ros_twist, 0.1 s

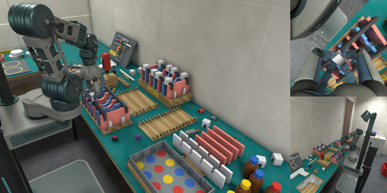R 295 -34 153, 0 0 -100, 100 -1 0, 30, tips 0 -25 157, 25 0 157, 0 24 157, -24 0 157. Base. Camera -9 -923 699, 48 70 -53, 83 -56 1

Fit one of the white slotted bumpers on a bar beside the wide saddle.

twist: {linear: {x: -0.009, y: -0.015, z: -0.060}, angular: {x: -0.03, y: 0.08, z: -0.01}}
gripper: {position: 0.027}
thumb: {thumb_x: 0.000, thumb_y: 0.000, thumb_z: 0.000}
index: {index_x: 0.000, index_y: 0.000, index_z: 0.000}
middle: {middle_x: 0.000, middle_y: 0.000, middle_z: 0.000}
ring: {ring_x: 0.000, ring_y: 0.000, ring_z: 0.000}
cmd_vel: {linear: {x: 0.000, y: 0.000}, angular: {z: 0.00}}
